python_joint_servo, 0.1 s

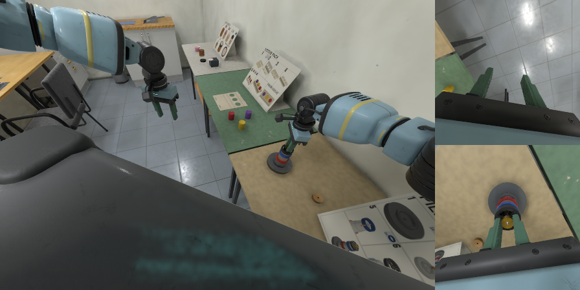R joints 98 9 -111 53 -78 73 -63, 585 -104 140, 0 0 -100, 97 25 0, 22. L joints -34 131 26 100 116 -63 34, 449 390 260, 0 0 -100, -10 99 0, 55. Torso joints 509. Camera 95 30 630, 59 24 -77, 38 -92 0
right.servo_j([1.714, 0.163, -1.931, 0.917, -1.365, 1.268, -1.093])
right.gripper.move(0.022)
left.servo_j([-0.599, 2.278, 0.459, 1.746, 2.029, -1.096, 0.590])
left.gripper.move(0.055)
torso.move(0.509)

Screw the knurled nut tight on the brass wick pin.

right.servo_j([1.719, 0.160, -1.945, 0.913, -1.350, 1.263, -0.593])
right.gripper.move(0.014)
left.servo_j([-0.599, 2.279, 0.459, 1.746, 2.030, -1.096, 0.591])
